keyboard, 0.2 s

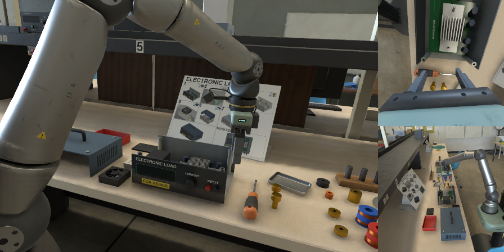R 141 263 615, 0 100 0, 14 0 99, 73. Base. Camera 388, 2 30 95, 100 -6 0

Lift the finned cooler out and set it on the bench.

> a41 w23 e4
